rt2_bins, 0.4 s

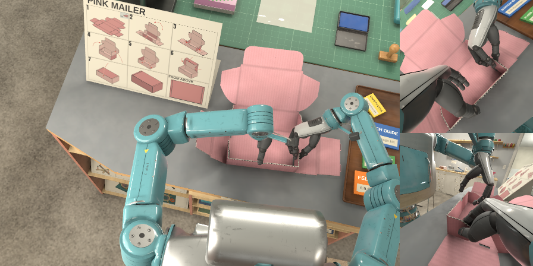R 470 -108 45, -58 8 -81, -6 99 14, 0, tips 16 38 124, 21 50 125, 4 50 125. L 438 1 85, -47 -9 -88, -88 4 47, 54, tips 15 -12 125, 21 -81 126, 4 -81 125. Base. Camera -19 97 1283, 37 8 -93, 22 -97 1

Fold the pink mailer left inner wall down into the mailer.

0 128 128 128 128 128 128 254 128 128 128 128 128 128 128 128 128 127 126 93 130 140 154 109 128 128 128 128 128 128 128 127 128 128 128 128
